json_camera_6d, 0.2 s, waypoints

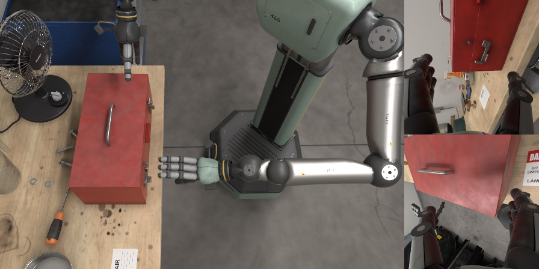R -229 -212 1098, -5 86 51, -12 -51 85, 126, tips 0 -75 145, 23 74 147, 0 74 147, -23 74 147. L -89 120 1041, -97 11 22, 24 39 89, 126, tips 0 76 145, 23 -74 147, 0 -74 147, -23 -74 147. Camera 1135, 4 -46 -89
{"right": {"position": [-0.229, -0.212, 1.098], "rotation": [-0.991, 0.016, -0.131, -0.121, -0.514, 0.849], "gripper": 0.126, "thumb": [0.000, -0.075, 0.145], "index": [0.023, 0.074, 0.147], "middle": [0.000, 0.074, 0.147], "ring": [-0.023, 0.074, 0.147]}, "left": {"position": [-0.089, 0.120, 1.041], "rotation": [-0.009, -0.917, 0.400, 0.242, 0.386, 0.890], "gripper": 0.126, "thumb": [0.000, 0.076, 0.145], "index": [0.023, -0.074, 0.147], "middle": [0.000, -0.074, 0.147], "ring": [-0.023, -0.074, 0.147]}}

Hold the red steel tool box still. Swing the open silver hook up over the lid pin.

{"right": {"position": [-0.233, -0.209, 1.102], "rotation": [-0.999, -0.002, -0.054, -0.045, -0.533, 0.845], "gripper": 0.126, "thumb": [0.000, -0.075, 0.145], "index": [0.023, 0.074, 0.147], "middle": [0.000, 0.074, 0.147], "ring": [-0.023, 0.074, 0.147]}, "left": {"position": [-0.105, 0.122, 1.049], "rotation": [-0.011, -0.892, 0.452, 0.221, 0.439, 0.871], "gripper": 0.126, "thumb": [0.000, 0.076, 0.145], "index": [0.023, -0.074, 0.147], "middle": [0.000, -0.074, 0.147], "ring": [-0.023, -0.074, 0.147]}}
